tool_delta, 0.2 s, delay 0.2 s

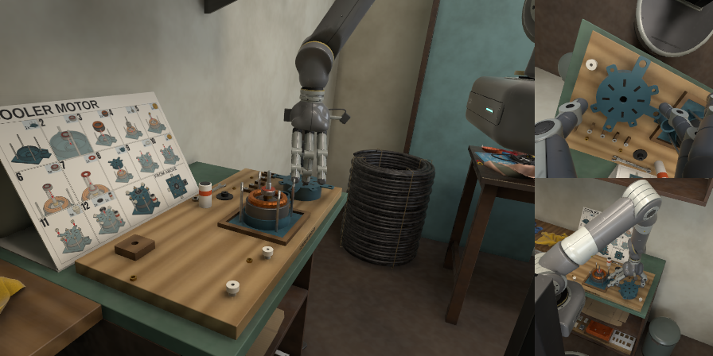R 115 278 881, 0 100 0, -3 0 -100, 118, tips 0 -72 176, 30 125 157, 0 69 178, -30 124 157. Camera 379, 2 34 94, 100 -6 0

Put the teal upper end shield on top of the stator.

R499500518500501499501t500500500i500500500m500500500r500500500
